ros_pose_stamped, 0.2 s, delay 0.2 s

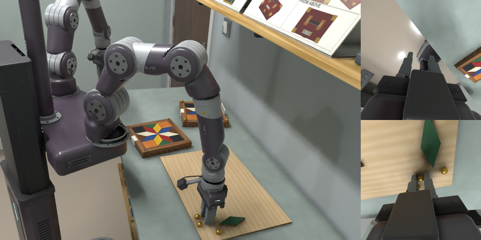R 241 -467 21, 0 0 -100, -34 -94 0, 20. L 325 369 160, 1 0 -100, 30 -95 0, 42. Base. Camera -314 -972 756, 56 67 -48, 79 -61 6
right_pose: {position: {x: 0.2411, y: -0.4669, z: 0.0214}, orientation: {x: -0.985, y: 0.172, z: 0.000, w: 0.001}}
right_gripper: {position: 0.0200}
left_pose: {position: {x: 0.3250, y: 0.3690, z: 0.1597}, orientation: {x: 0.989, y: 0.151, z: 0.006, w: 0.001}}
left_gripper: {position: 0.0419}
base: {forward: 0.0000, left: 0.0000, turn_left: 0.000}

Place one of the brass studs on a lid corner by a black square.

right_pose: {position: {x: 0.2412, y: -0.4665, z: 0.0300}, orientation: {x: -0.985, y: 0.172, z: 0.000, w: 0.001}}
right_gripper: {position: 0.0091}
left_pose: {position: {x: 0.3251, y: 0.3690, z: 0.1597}, orientation: {x: 0.989, y: 0.151, z: 0.006, w: 0.001}}
base: {forward: -0.0001, left: 0.0002, turn_left: 0.000}
